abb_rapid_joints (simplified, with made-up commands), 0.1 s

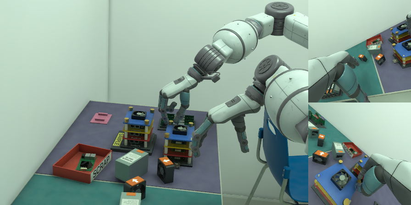R joints -22 108 43 117 61 -47 56, 713 -387 120, 5 1 -100, 100 1 5, 4, tips 22 40 153, 24 76 155, 9 54 93. L joints 119 29 -83 123 54 -97 90, 641 -50 179, 0 0 -100, -100 0 0, 119, tips 22 14 152, 30 -130 154, 6 -130 154. Torso joints 367. Camera 1000 915 695, -15 -92 -36, -99 15 5
T_ROB_R: MoveAbsJ [-21.6,108.0,43.3,117.1,61.3,-47.3,56.5], v10, fine, tool0;
T_ROB_R: g_MoveTo 4.3;
T_ROB_R: Set_thumb [21.6,40.3,152.7];
T_ROB_R: Set_index [23.6,75.9,154.8];
T_ROB_R: Set_middle [8.7,54.0,93.1];
T_ROB_L: MoveAbsJ [119.3,28.9,-82.8,123.1,54.1,-97.5,89.5], v10, fine, tool0;
T_ROB_L: g_MoveTo 119.0;
T_ROB_L: Set_thumb [21.5,13.6,151.9];
T_ROB_L: Set_index [29.9,-129.7,153.6];
T_ROB_L: Set_middle [5.8,-130.2,154.5];
Set_torso [367.3];

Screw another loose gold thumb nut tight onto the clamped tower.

T_ROB_R: g_MoveTo 1.9;
T_ROB_R: Set_thumb [21.6,43.6,153.7];
T_ROB_R: Set_index [23.6,77.0,154.8];
T_ROB_R: Set_middle [8.7,54.0,93.2];
